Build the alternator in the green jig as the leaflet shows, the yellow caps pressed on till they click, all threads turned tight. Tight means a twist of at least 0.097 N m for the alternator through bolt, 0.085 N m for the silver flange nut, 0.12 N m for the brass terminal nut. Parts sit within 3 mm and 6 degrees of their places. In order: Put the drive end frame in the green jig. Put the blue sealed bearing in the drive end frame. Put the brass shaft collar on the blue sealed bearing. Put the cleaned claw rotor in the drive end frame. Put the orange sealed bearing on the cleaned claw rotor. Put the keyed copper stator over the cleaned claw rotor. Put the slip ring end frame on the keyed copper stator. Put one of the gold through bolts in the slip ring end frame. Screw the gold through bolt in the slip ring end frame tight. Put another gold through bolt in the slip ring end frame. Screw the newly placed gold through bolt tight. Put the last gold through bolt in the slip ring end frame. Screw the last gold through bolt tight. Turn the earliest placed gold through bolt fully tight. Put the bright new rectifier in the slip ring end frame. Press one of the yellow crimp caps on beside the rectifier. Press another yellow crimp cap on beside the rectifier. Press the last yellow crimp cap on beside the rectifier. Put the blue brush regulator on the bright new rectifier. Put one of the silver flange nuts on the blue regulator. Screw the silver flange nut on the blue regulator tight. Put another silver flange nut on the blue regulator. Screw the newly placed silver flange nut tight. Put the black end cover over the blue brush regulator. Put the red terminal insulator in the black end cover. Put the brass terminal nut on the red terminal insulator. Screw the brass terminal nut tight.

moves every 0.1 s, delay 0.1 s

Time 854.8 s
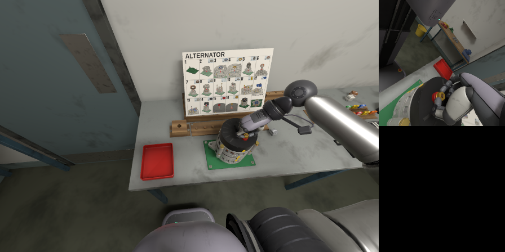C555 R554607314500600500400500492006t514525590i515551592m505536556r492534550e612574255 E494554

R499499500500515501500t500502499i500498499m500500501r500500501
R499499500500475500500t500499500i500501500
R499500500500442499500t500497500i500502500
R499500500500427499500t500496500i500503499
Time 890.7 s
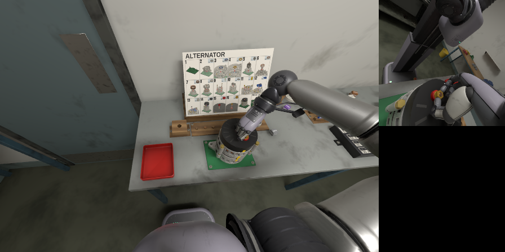C555 R553608314501600500423500436007t514525591i515552592m505536562r491534556e606558268 E494554

Rt500501498i500496498
Rt501508496i502491495m500500498r500500498
R499499500500500500500t502515493i503487491m500500497
Rt502515493i503486491r500500497
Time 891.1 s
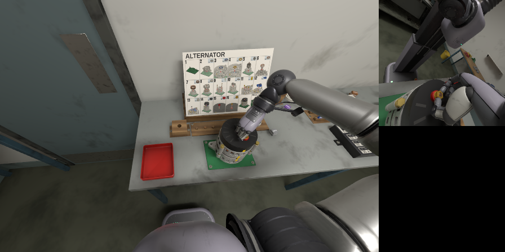C555 R553608314501600500425501434005t514525590i515550592m505536561r491534555e606558269 E494554

R500499499500511500500t502516492i503485491m500500497
R500499499500531500500m500500497r500500498
R500499499501551500500r500500498
R500499499501563500500m500500497r500500498
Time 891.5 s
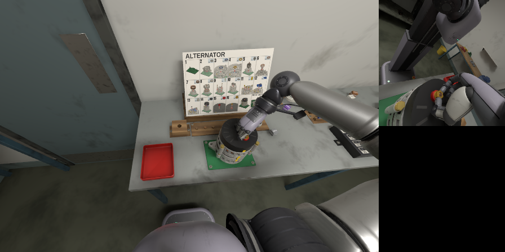C555 R554608314501600500414501448005t513526590i515550592m505536558r491534552e607559266 E494554

R499499499501567500500
R499499499501568501500m500500497r500501498e508566456
R498499499500544501500t502508497i501492496m500500499r500500499
R498499498500501501500t500501500i500500501m500500502r500500501
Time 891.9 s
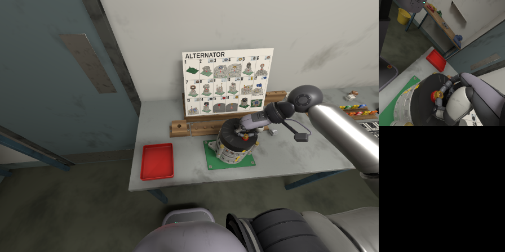C555 R553608314501600500402501518005t513526590i515550592m505536555r491534550e612578252 E494554

R497500498499459500500t500498500i500502500m500500502
R497500498499434499500t501497500i500503500
R498499499499424500500t500496500i500504499
R498499500499422500500t500497500
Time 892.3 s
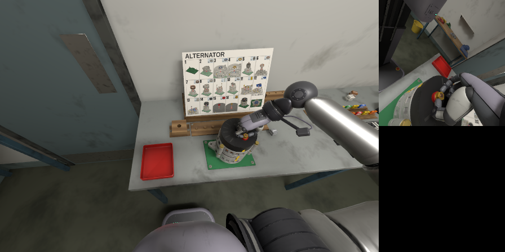C555 R553608314502600500402502480009t513523591i515552592m505536556r491534551e612573256 E494554

R497498501499435501500t502500500i501494500m500500506r500500504
R497499500500458501500i500495500
R498499500t501500500i500495500r500500504
Rt500503499i500497498
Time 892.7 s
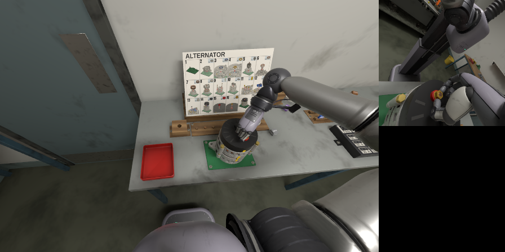C555 R553607314501600500435501424009t514522591i515551593m505536561r491534554e604555271 E494554

R500500500500499500500t501509497i502492495m500500498r500500499
Rt502515494i503487491m500500497r500500497
R499499500t502515493i503486490
R500499500500500500500t502515493i503484490m500500497r500500498
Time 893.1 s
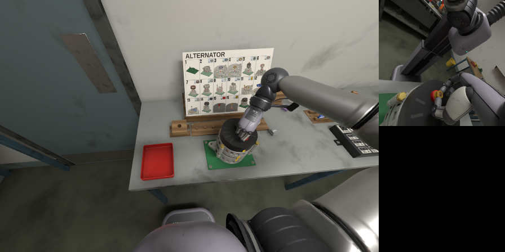C555 R553608314501600500437501422005t514525590i515550592m505536560r491534553e603555272 E494554

R500499500500513500500r500500498
R500499500501536500500m500500497r500500498
R500500500501559500500r500500498
R500500499501572500500
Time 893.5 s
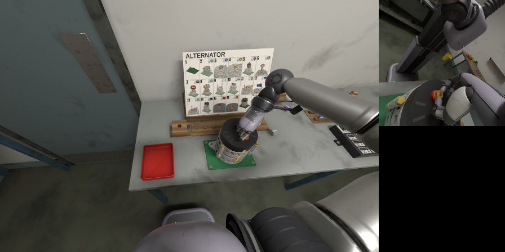C555 R553607314501600500423501437005t514526590i515550592m505536557r491534551e605556270 E494554

R500500499501577501500m500500498r500501498
R499500499501578501500e512581449
R499499500501553502500t502508497i501491496m500500499r500500499
R498499499500507501500t501500500i499500500m500500501r500499501
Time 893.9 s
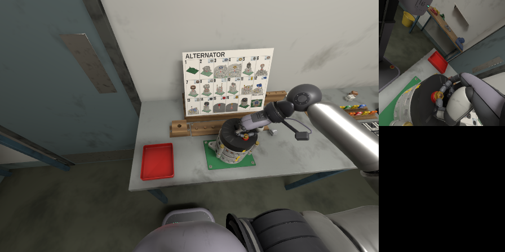C555 R554608314502600500401502514005t511526590i516550592m505536555r491535549e612577253 E494554

R498500499499462500500t502498500i500502500
R498500499499435499500t502497500i500503500
R498500499499425500500t501496500i500504500e481427551
R498499500499423500500
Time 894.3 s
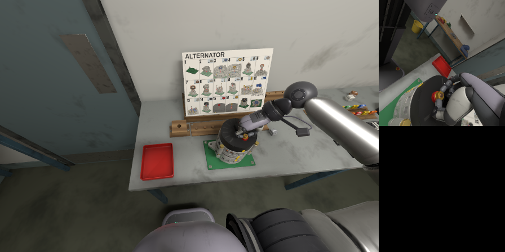C555 R553608314502600500402502480008t512523590i515552592m505536556r491534550e612572256 E494554

R497499500499434501500t500499500
R497498500499457501500t501501500i499502500m500500503r500500502
Rt502501500m500500504r500500504
R499499499i500501499m500500505r500500504
